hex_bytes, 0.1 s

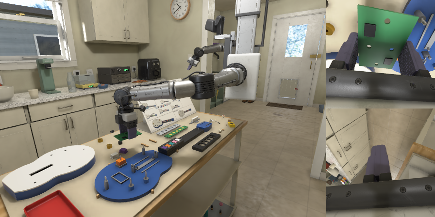R 243 103 1740, -48 85 22, 77 52 -36, 0. L -170 323 751, 0 100 0, 64 0 -77, 67. Base. Camera 436, -1 27 96, 100 3 0

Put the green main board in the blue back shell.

800800800800800800FFF80080080080080080062D802800810
